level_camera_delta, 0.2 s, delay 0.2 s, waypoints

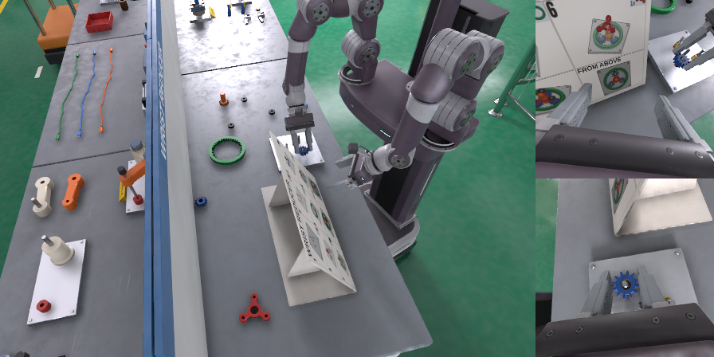R 88 922 884, 14 76 -64, -98 -1 -22, 39. L 179 862 704, -66 71 25, 35 -1 94, 94. Base. Camera 974, -3 77 63, 100 4 0

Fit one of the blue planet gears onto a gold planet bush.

R501506500500501500461 L499500500500501500500 B500500500
